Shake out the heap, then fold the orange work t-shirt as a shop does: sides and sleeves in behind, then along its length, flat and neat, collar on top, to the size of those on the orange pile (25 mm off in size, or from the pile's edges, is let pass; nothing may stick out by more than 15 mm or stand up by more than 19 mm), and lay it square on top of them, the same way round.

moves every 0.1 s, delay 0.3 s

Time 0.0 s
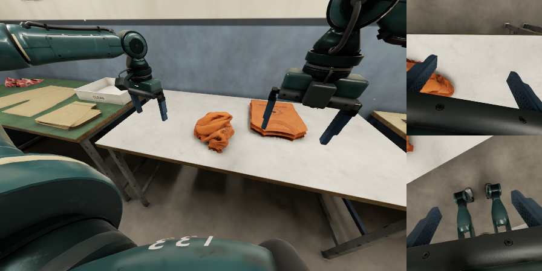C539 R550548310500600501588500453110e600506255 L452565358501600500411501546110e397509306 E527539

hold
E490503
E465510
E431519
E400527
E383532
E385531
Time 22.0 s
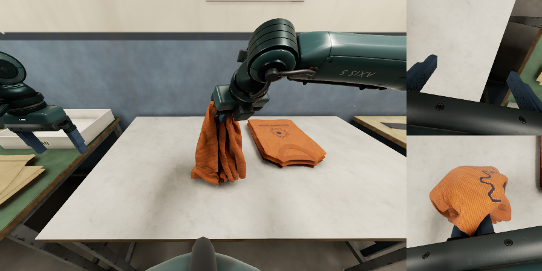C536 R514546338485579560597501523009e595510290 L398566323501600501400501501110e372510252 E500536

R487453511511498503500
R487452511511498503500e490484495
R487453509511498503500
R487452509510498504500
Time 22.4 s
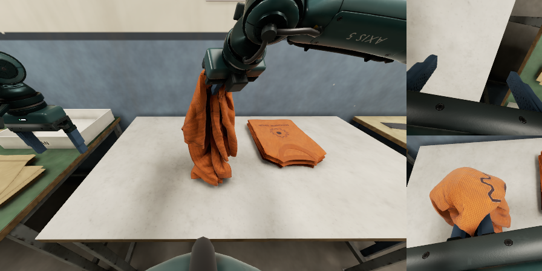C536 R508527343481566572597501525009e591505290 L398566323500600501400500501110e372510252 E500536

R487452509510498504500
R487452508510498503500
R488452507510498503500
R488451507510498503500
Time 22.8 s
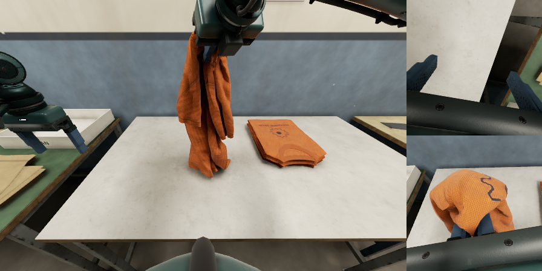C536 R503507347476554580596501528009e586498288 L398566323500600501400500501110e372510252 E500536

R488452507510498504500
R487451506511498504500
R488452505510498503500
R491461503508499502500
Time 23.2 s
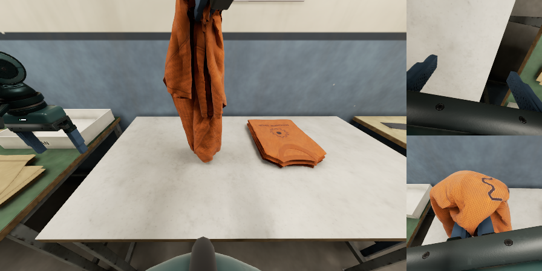C536 R498487350472542586595501531009e580493287 L398566323500600501400500501110e372510252 E500536

R493472502506499502500
R496485501504499502500
hold
R500499500
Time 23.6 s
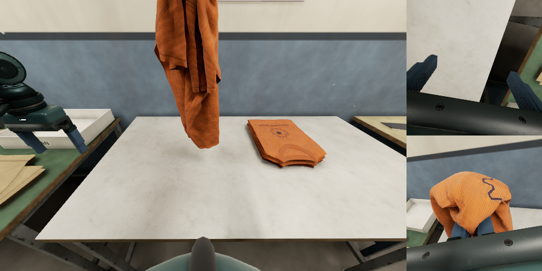C536 R493468352468530590594501533009e573489285 L398566323500600501400500501110e372510252 E500536

hold
hold
R500499500 L500499500
R500495500e501493498 L500495500e500495500
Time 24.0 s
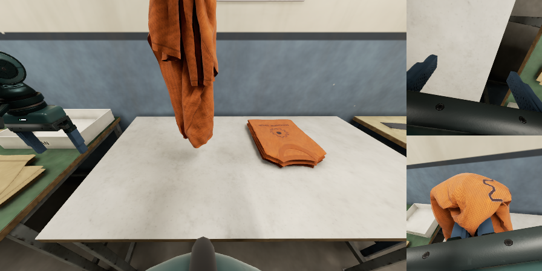C536 R492464353467526591594501534009e572488285 L398566323501600501400500501110e372510252 E500536

R500488500e501486498 L500488500e500488500
R501482499e501480499 L500482500e500481500
R501478500e500479500 L500478500e500478500
R500472500e497476499 L500473500e501476500
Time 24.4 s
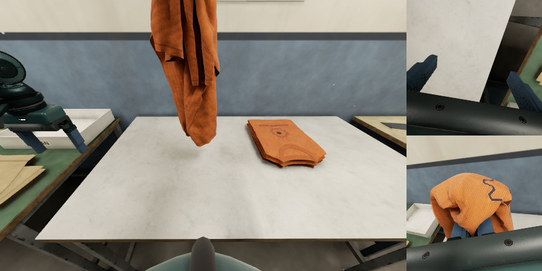C536 R492464353467526591594501534009e572488285 L398566323501600501400501501110e372510252 E500536

R499474500e497477499 L500474500e500477500
R499477499e499478500 L500477500e500478500
R501479500e501479501 L500480500e500479500
R501478500e501479500 L500479500e500479500
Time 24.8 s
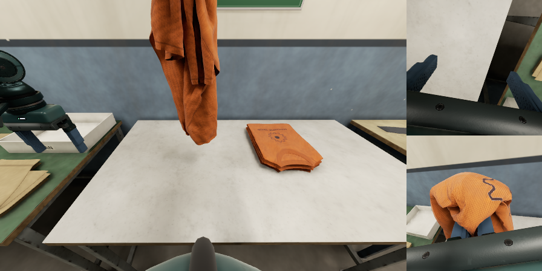C536 R492463353467526591594501534009e572487284 L398565323501600501400501501110e372510252 E500536

R500478500e500479500 L500478499e500479500
R500478500e499478500 L500478499e500479500
R500479500e501479500 L500480500e500479500
R500480500e501479500 L500481500e500479500
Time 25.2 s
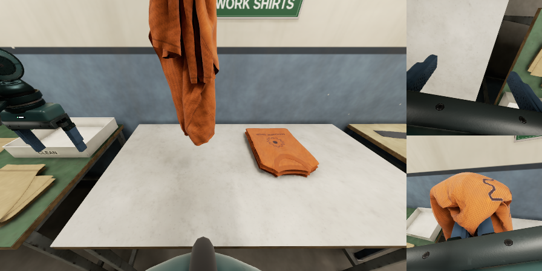C536 R492463353467526591594501534009e571487284 L398565323501600501400500501110e372509252 E500536

R500479500e500479500 L500479500e500479500
R500479500e500479500 L500478500e500479500
R500479499e500480500 L500479500e500479500
R500480500e500480500 L500480500e500480500
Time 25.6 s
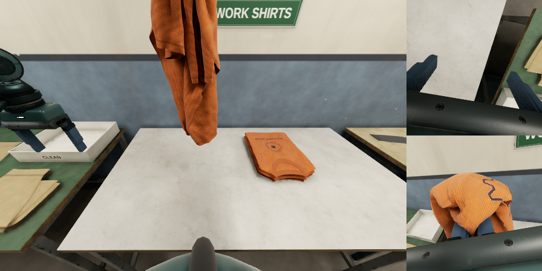C536 R492463353467526591594501534009e571487284 L398565323501600501400501501110e372509252 E500536

R500480500e500480500 L500480500e500480500
R500482500e501481501 L500483500e499481500
R500487499e503483502 L500488500e499484501
Le499491501
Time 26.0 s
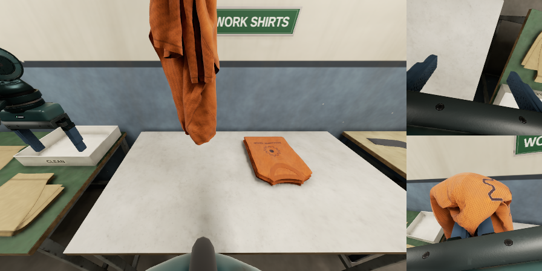C536 R492463353467526591594501534009e571487284 L398564323501600501400501501110e372509252 E500536

hold
R500500501
hold
hold
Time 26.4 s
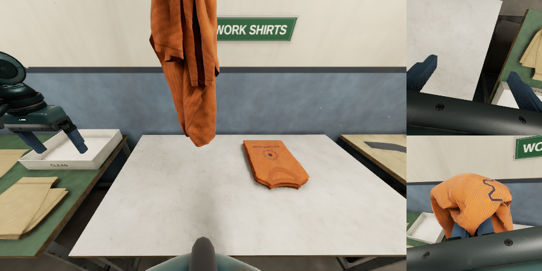C536 R492465352467526591594501534009e572488285 L398567323501600501400500501110e372510252 E500536

hold
E500496
E500479
E500457
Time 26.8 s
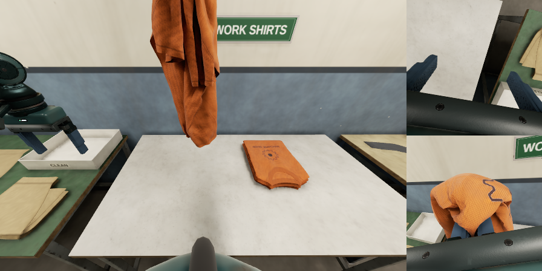C536 R492465353467526591594501534009e572488285 L398567323501600501400501501110e372510252 E500536

E500442
E500449
hold
hold
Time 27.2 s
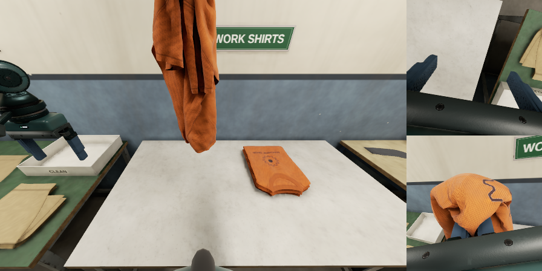C532 R492466352467526591594501534009e572489284 L398568323501600501400501501110e372512251 E500532

hold
hold
hold
hold
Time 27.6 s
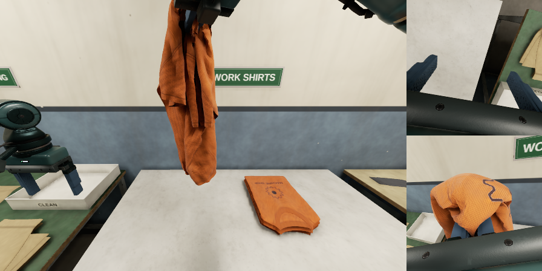C522 R492470351467526591594501534009e572493284 L398572322501600501400501501110e372516250 E500522

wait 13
R500478496510500503500
R500471493515501504500
R500536501495501497500
R501611511471500489500
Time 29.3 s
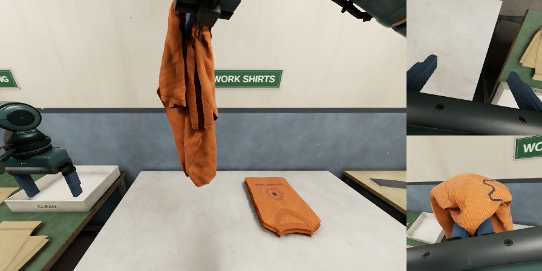C522 R492470351467525591594501534009e572494283 L398572322501600501400501501110e372516250 E500522

R502601513472500490500
R501533505490500497500
R499432491518500507500
R497373482535500512500
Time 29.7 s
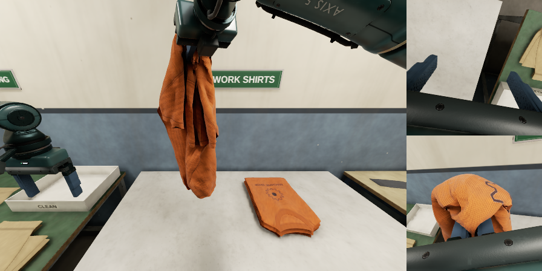C522 R492492353470540586594500533009e575497286 L398572322501600501400501501110e372516251 E500522

R499396484529500510500
R500469496510500503500
R501565512483500494500
R502625518465500488500
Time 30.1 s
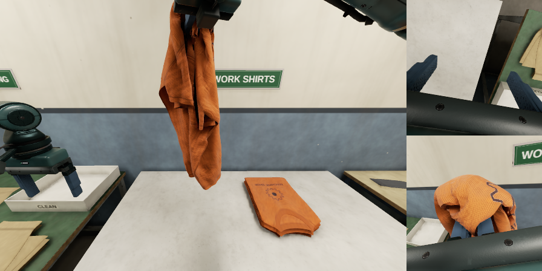C522 R492463350467514593594500533009e573494284 L398572322501600501400501501110e372516251 E500522

R502601511472500490500
R501529501491500497500
R499433491518500506500
R497373484535500512500e493470474
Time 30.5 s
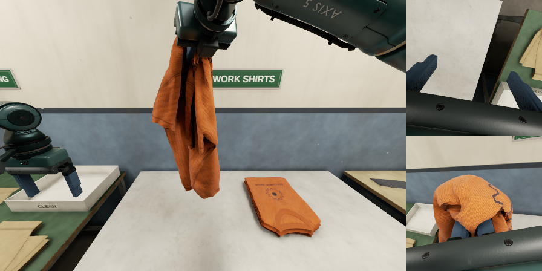C522 R492492353470541586594500533009e574498287 L398572322500600501400500501110e372516250 E500522

R499396485529499510500
R499467494510499503500
R501565511483500494500
R502625518466501488500
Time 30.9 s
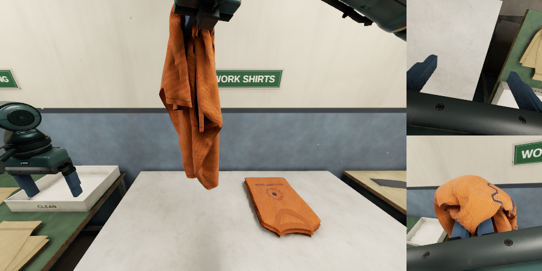C522 R492463350467514593594500533009e573494284 L398572322501600501400501501110e372516250 E500522

R502601512472500490500
R501534502
R500466495
R499425492502500500500
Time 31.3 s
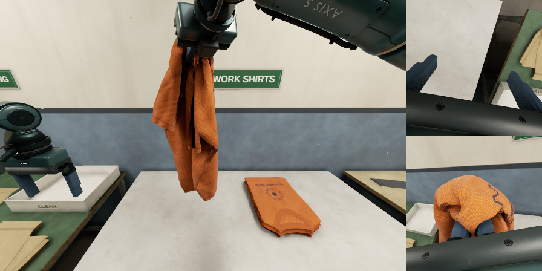C522 R492492353470540586594500533009e575497286 L398572321500600501400500501110e372516250 E500522

R499413492503500501500
R499443495
R500479498
hold
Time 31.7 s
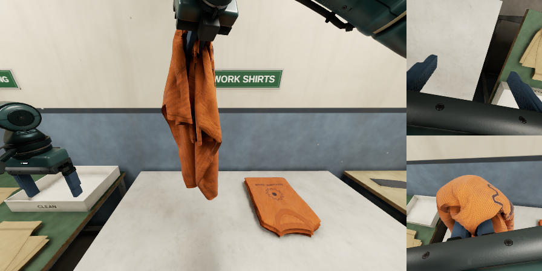C522 R492476352470544585594500534009e570495286 L398572322500600501400500501110e372516250 E500522

hold
hold
R499499500
hold
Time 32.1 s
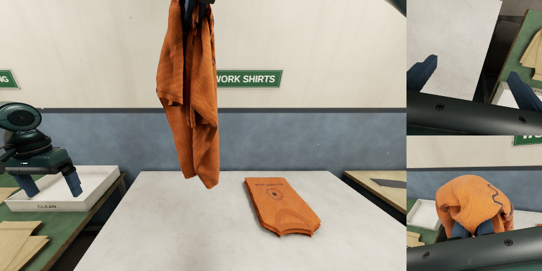C522 R492467351470543585594500534009e563490282 L398572322500600501400500501110e372516250 E500522

hold
hold
hold
hold
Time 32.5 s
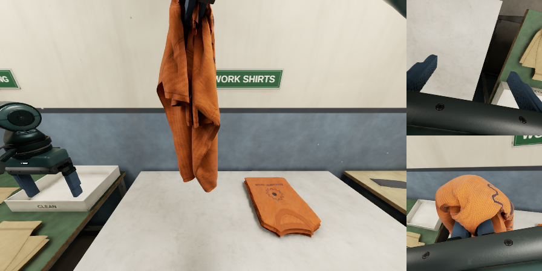C522 R492467351470543585594500534009e563490282 L398572322501600501400501501110e372516250 E500522

hold
hold
hold
hold
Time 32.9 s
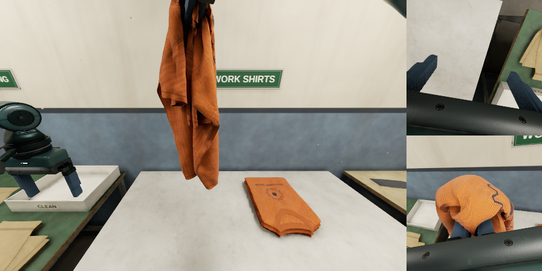C522 R492467351470543585594500534009e563490282 L398572322501600501400501501110e372516250 E500522

hold
hold
hold
hold
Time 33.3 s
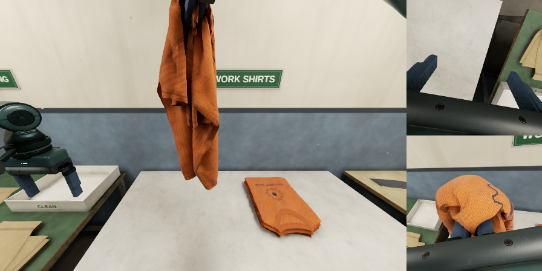C522 R492467351470543585594500534009e563490282 L398572322501600501400501501110e372516250 E500522

hold
hold
hold
hold
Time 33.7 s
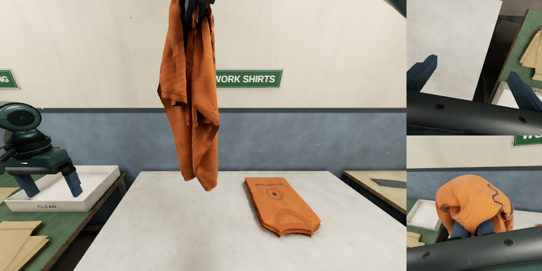C522 R492467351470543585594500534009e563490282 L398572322501600501400501501110e372516250 E500522

hold
hold
hold
hold
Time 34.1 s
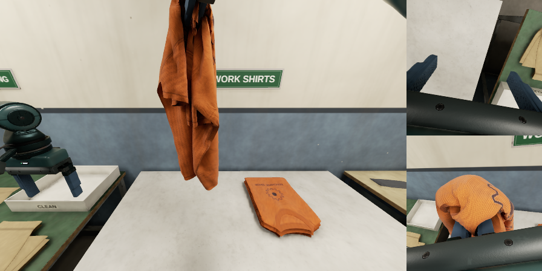C522 R492467351470543585594500534009e563490282 L398572322501600501400501501110e372516250 E500522

hold
hold
hold
hold
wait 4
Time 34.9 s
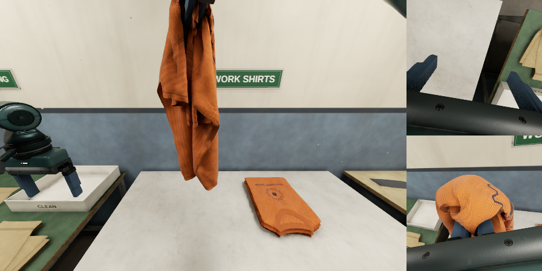C522 R492467351470543585594500534009e563490282 L398572322501600501400501501110e372516250 E500522

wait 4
L503495501503502500500
L507489502506503499492
L511482502510505498500
L513478503513507498491
L515476503514508498500
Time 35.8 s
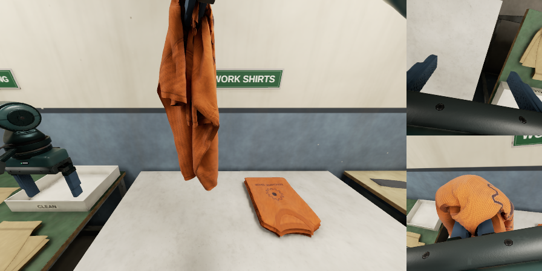C522 R492467351470543585594500534009e563490282 L398572322501600502400500502110e372516250 E500522

L516475503514508497495
L516475503514508497500
L516475503514508497495
L516474502514508498500
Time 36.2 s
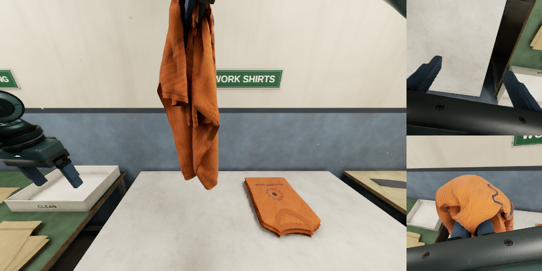C522 R492467351470543585594500534009e563490282 L403563323504598519401502511096e370518245 E500522

L517475502514508498495
L517475501514508498500
L517475501513508497495
L518474500513509496500
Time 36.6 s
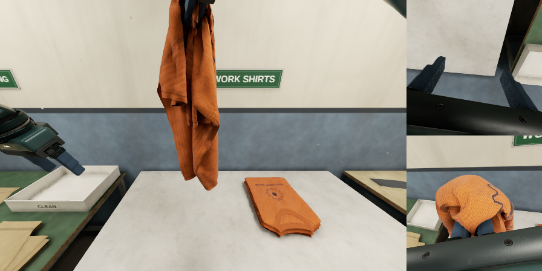C522 R492467351470543585594500534009e563490282 L410553324511592537403503523086e368522240 E500522

L519474499513509495495
L519474498512509494500
L519474498511509493495
L520474498511510492500
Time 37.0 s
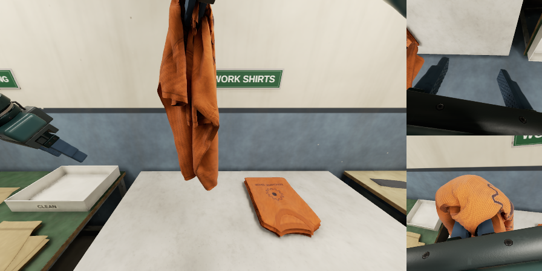C522 R492467351470543585594500534009e563490282 L417542324520583552406501535076e367525238 E500522

L520474498511510492496
L520474497511510493500
L520474497511509493495
L521474497511509493500
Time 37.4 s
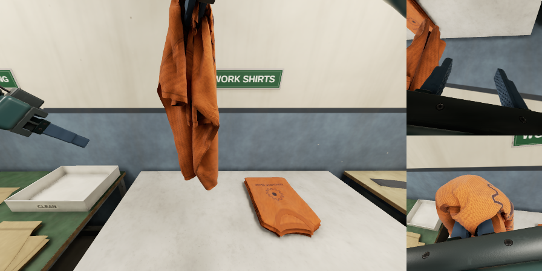C522 R492467351470543585594500534009e563490282 L425531323535571562412503547066e366528236 E500522

L521474497511510493495
L522474496511510493500
L520475496511509493497
L517479496509508494500
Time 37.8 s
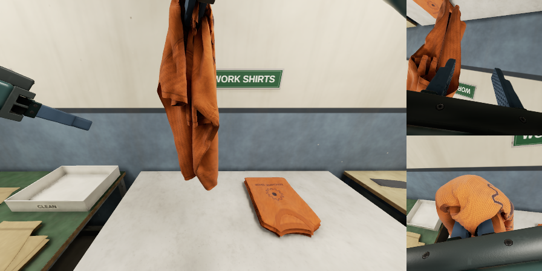C522 R492467351470543585594500534009e563490282 L433520322550556566419503559057e365529236 E500522

L512484497507506495500
L507492499
hold
L500500500
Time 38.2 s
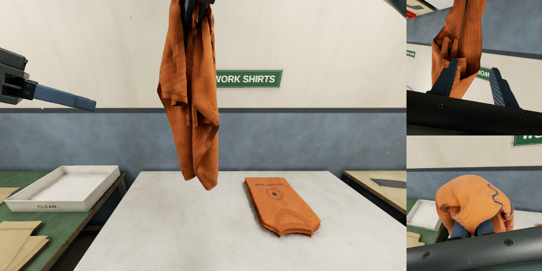C522 R492467351470543585594500534009e563490282 L442510320563541566428500569049e365528236 E500522

hold
L500501500
L500509501
L501520503500501500503
L501532506
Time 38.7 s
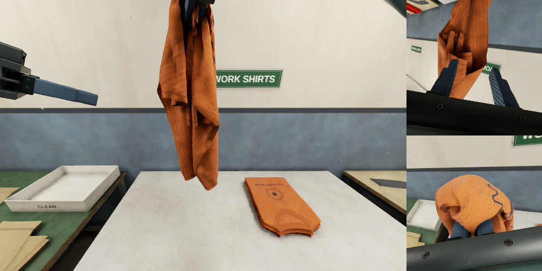C522 R492467351470543585594500534009e563490282 L443508320566538565430500571049e365528236 E500522

L501542508500500499500
L502546509
L502546508501500499500
L502546508
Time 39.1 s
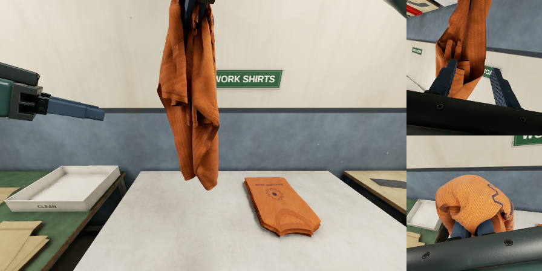C522 R492467351470543585594500534009e563490282 L444518321566537565430500572052e364533237 E500522

L502547508500500500503
L502547509500500500500
L502546509
L501546508
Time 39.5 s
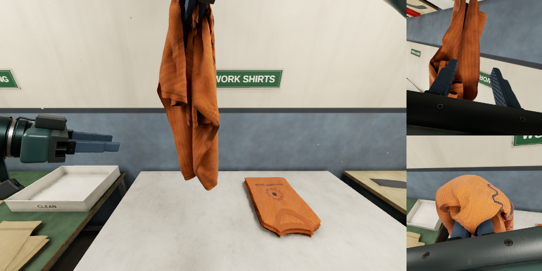C522 R492467351470543585594500534009e563490282 L445537325567536565430500571055e363545236 E500522

L501546508501500500500e500506497
L501547508
L502547508500500500504
L501545509500500499500
